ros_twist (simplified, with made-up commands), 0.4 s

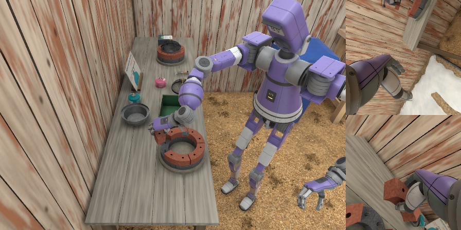R 643 -247 214, -9 -39 -92, 81 -56 16, 39, tips 16 17 125, 22 71 125, 4 72 125, -12 71 121. L 380 449 152, 52 33 -79, -68 72 -15, 62, tips 15 -9 125, 21 -85 126, 4 -85 126, -12 -86 122. Base. Camera 1144 451 1109, -48 -56 -67, -76 65 1

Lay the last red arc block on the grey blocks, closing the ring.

right_twist: {linear: {x: -0.071, y: 0.003, z: -0.159}, angular: {x: -0.01, y: 0.02, z: -0.02}}
right_gripper: {position: 0.024}
right_thumb: {thumb_x: 0.000, thumb_y: 0.000, thumb_z: 0.000}
right_index: {index_x: 0.000, index_y: 0.000, index_z: 0.000}
right_middle: {middle_x: 0.000, middle_y: 0.000, middle_z: 0.000}
right_ring: {ring_x: 0.000, ring_y: 0.000, ring_z: 0.000}
left_twist: {linear: {x: 0.000, y: 0.000, z: 0.000}, angular: {x: 0.00, y: 0.00, z: 0.00}}
left_gripper: {position: 0.062}
left_thumb: {thumb_x: 0.000, thumb_y: 0.000, thumb_z: 0.000}
left_index: {index_x: 0.000, index_y: 0.000, index_z: 0.000}
left_middle: {middle_x: 0.000, middle_y: 0.000, middle_z: 0.000}
left_ring: {ring_x: 0.000, ring_y: 0.000, ring_z: 0.000}
cmd_vel: {linear: {x: 0.000, y: 0.000}, angular: {z: 0.000}}
